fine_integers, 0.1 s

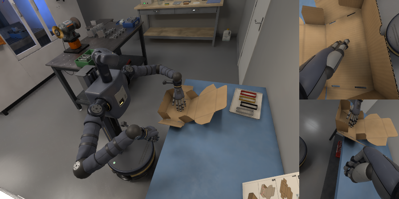R 419 -248 976, 0 -3 -100, 32 95 -3, 0, tips 14 41 124, 21 51 126, 4 49 125, -13 51 121, -27 53 110. L 465 246 846, -14 32 -94, -40 85 35, 31, tips 55 -104 74, 27 -144 96, 4 -157 98, -17 -145 97, -40 -123 85. Base. Camera 691 -714 1783, -33 66 -67, 93 34 -12
41944,-24786,97564,5156,30889,-506,0,1446,4123,12375,2109,5118,12567,355,4919,12530,-1258,5086,12116,-2718,5265,10952,46463,24600,84631,6546,-29513,-5389,3114,5538,-10403,7442,2703,-14364,9642,354,-15669,9814,-1735,-14496,9726,-4012,-12279,8521,0,0,0

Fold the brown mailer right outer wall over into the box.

40399,-26437,98298,7476,30496,-73,0,1560,4464,12266,2032,4776,12455,361,4872,12513,-1256,5071,12108,-2702,5342,10950,46574,23293,83818,6401,-29332,-5695,2984,5539,-10353,7466,2697,-14365,9643,470,-15380,10162,-1779,-14460,9748,-4027,-12243,8464,4,0,-1
